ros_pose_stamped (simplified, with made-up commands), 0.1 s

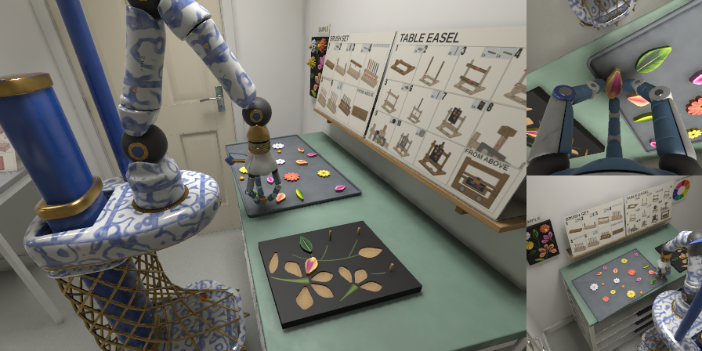R 357 -58 53, 0 0 -100, 80 60 0, 27, tips 0 -23 147, 18 11 147, -18 10 147. Base. Camera 260 -672 470, 14 86 -49, 98 -20 -6
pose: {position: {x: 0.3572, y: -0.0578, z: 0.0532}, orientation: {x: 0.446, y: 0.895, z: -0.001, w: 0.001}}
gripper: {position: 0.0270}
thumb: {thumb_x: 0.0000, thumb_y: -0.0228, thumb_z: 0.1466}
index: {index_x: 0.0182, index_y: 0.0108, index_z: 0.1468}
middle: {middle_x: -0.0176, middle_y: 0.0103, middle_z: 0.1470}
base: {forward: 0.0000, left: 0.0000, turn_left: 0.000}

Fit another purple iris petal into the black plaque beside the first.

pose: {position: {x: 0.3578, y: -0.0628, z: 0.0580}, orientation: {x: 0.446, y: 0.895, z: -0.001, w: 0.001}}
gripper: {position: 0.0116}
thumb: {thumb_x: 0.0000, thumb_y: -0.0195, thumb_z: 0.1460}
index: {index_x: 0.0151, index_y: 0.0070, index_z: 0.1450}
middle: {middle_x: -0.0169, middle_y: 0.0098, middle_z: 0.1468}
